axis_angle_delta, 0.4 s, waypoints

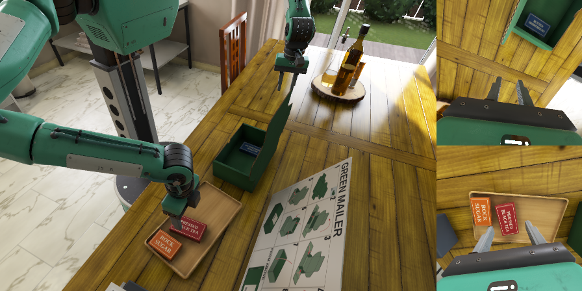R 564 -360 88, 0 1 -100, -21 98 1, 70. L 593 213 212, 0 -1 -100, -93 -36 0, 34. Base. Camera 823 -590 688, -39 59 -70, 83 56 1

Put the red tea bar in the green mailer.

right position: 3.3 0.4 -3.7; rotation: -0.36 -0.44 0.82 0.6
left position: 0.0 0.0 0.0
base: 0.0 0.0 0.0
